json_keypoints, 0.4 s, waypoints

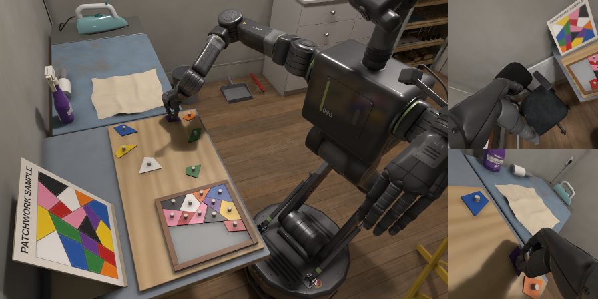R 360 -527 33, 0 0 -100, 18 -98 0, 1, tips 15 33 124, 16 56 125, 7 44 72, -10 40 63, -21 39 57. L 388 280 397, 0 0 -100, -100 0 0, 96, tips 15 12 123, 21 -106 124, 4 -106 125, -13 -107 122, -28 -104 102. Camera 810 354 819, -45 -55 -71, -80 60 5
{"right": {"points": [359.5, -527.1, 153.3, 358.2, -516.4, 33.3, 361.9, -537.5, 33.2], "thumb": [15.4, 33.5, 124.0], "index": [16.3, 56.3, 125.4], "middle": [6.7, 43.6, 71.5], "ring": [-10.1, 40.5, 63.1], "little": [-21.1, 39.0, 56.8]}, "left": {"points": [388.0, 279.3, 517.0, 330.2, 279.6, 396.8, 446.2, 279.8, 397.1], "thumb": [15.1, 12.0, 123.1], "index": [21.1, -105.7, 124.2], "middle": [4.0, -106.2, 125.3], "ring": [-12.5, -106.9, 121.5], "little": [-28.1, -104.4, 102.2]}}

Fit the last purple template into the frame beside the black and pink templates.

{"right": {"points": [360.0, -526.2, 166.3, 358.7, -516.1, 46.3, 362.4, -535.8, 46.2], "thumb": [15.5, 40.9, 122.3], "index": [16.6, 49.2, 123.6], "middle": [6.7, 43.6, 66.6], "ring": [-10.1, 41.6, 59.5], "little": [-21.1, 40.9, 53.6]}, "left": {"points": [388.0, 279.6, 517.0, 330.2, 279.7, 396.9, 446.2, 279.9, 397.1]}}
